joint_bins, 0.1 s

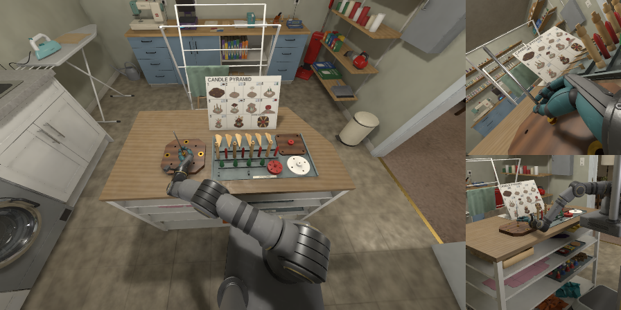R joints -69 78 -4 63 75 -70 51, 466 481 74, 78 63 -6, 63 -78 2, 6, tips 12 29 105, 20 48 105, 5 48 105. Torso joints 587. Base. Camera 11 168 709, 58 6 -81, 11 -99 0

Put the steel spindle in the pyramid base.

128 128 128 128 128 128 128 43 128 125 128 128 131 128 128 131 128 128 128 128 128
